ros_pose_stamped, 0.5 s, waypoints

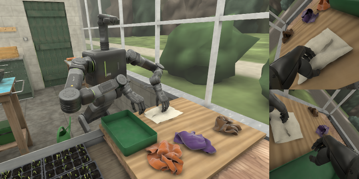R 369 -54 891, 0 2 -100, 91 42 1, 22, tips 15 28 124, 21 66 125, 4 66 125, -12 65 122, -28 68 109. L 353 209 793, -9 2 -100, -96 25 10, 48, tips 14 -16 124, 21 -80 126, 4 -77 125, -13 -73 122, -28 -76 109. Base. Camera 983 -700 1379, -66 66 -36, 72 69 -4
right_pose: {position: {x: 0.3690, y: -0.0539, z: 0.8907}, orientation: {x: -0.537, y: -0.844, z: -0.009, w: 0.006}}
right_gripper: {position: 0.0223}
right_thumb: {thumb_x: 0.0153, thumb_y: 0.0284, thumb_z: 0.1241}
right_index: {index_x: 0.0211, index_y: 0.0659, index_z: 0.1250}
right_middle: {middle_x: 0.0041, middle_y: 0.0656, middle_z: 0.1254}
right_ring: {ring_x: -0.0124, ring_y: 0.0655, ring_z: 0.1217}
right_little: {little_x: -0.0275, little_y: 0.0680, little_z: 0.1093}
left_pose: {position: {x: 0.3528, y: 0.2086, z: 0.7933}, orientation: {x: 0.613, y: -0.789, z: -0.037, w: 0.031}}
left_gripper: {position: 0.0482}
left_thumb: {thumb_x: 0.0143, thumb_y: -0.0157, thumb_z: 0.1243}
left_index: {index_x: 0.0215, index_y: -0.0803, index_z: 0.1256}
left_middle: {middle_x: 0.0039, middle_y: -0.0775, middle_z: 0.1251}
left_ring: {ring_x: -0.0127, ring_y: -0.0734, ring_z: 0.1219}
left_little: {little_x: -0.0278, little_y: -0.0755, little_z: 0.1093}
base: {forward: 0.0000, left: 0.0000, turn_left: 0.000}

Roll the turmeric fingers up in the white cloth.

right_pose: {position: {x: 0.3630, y: -0.0417, z: 0.8907}, orientation: {x: -0.562, y: -0.827, z: -0.027, w: 0.008}}
right_gripper: {position: 0.0221}
right_thumb: {thumb_x: 0.0152, thumb_y: 0.0286, thumb_z: 0.1241}
right_index: {index_x: 0.0205, index_y: 0.0661, index_z: 0.1251}
right_middle: {middle_x: 0.0041, middle_y: 0.0663, middle_z: 0.1253}
right_ring: {ring_x: -0.0124, ring_y: 0.0660, ring_z: 0.1211}
right_little: {little_x: -0.0272, little_y: 0.0673, little_z: 0.1092}
left_pose: {position: {x: 0.3558, y: 0.2081, z: 0.7982}, orientation: {x: 0.606, y: -0.784, z: -0.110, w: 0.082}}
left_gripper: {position: 0.0299}
left_thumb: {thumb_x: 0.0152, thumb_y: -0.0262, thumb_z: 0.1230}
left_index: {index_x: 0.0205, index_y: -0.0722, index_z: 0.1245}
left_middle: {middle_x: 0.0044, middle_y: -0.0749, middle_z: 0.1252}
left_ring: {ring_x: -0.0127, ring_y: -0.0724, ring_z: 0.1219}
left_little: {little_x: -0.0278, little_y: -0.0739, little_z: 0.1093}
